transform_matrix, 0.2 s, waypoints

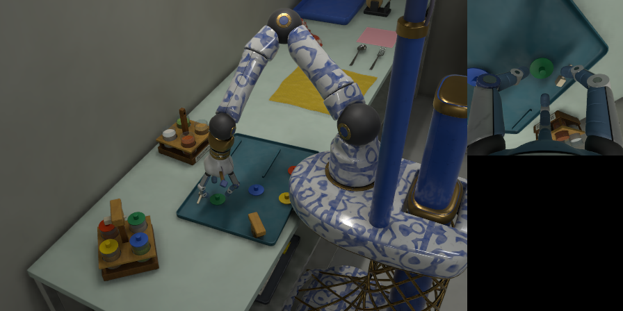R 439 151 878, 17 3 -99, 97 16 17, 59, tips 0 -37 146, 32 19 146, -33 19 146. Base. Camera -220 1063 1927, 42 -65 -63, -87 -49 -7
matrix: -0.164 0.972 0.168 0.439 0.987 0.161 0.027 0.151 -0.001 0.170 -0.985 0.878; gripper: 0.059; thumb: 0.000 -0.037 0.146; index: 0.032 0.019 0.146; middle: -0.033 0.019 0.146
base: 0.000 0.000 0.000

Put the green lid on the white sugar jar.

matrix: -0.164 0.972 0.168 0.438 0.986 0.162 0.027 0.150 -0.001 0.170 -0.985 0.869; gripper: 0.047; thumb: 0.000 -0.030 0.146; index: 0.025 0.015 0.146; middle: -0.026 0.015 0.146
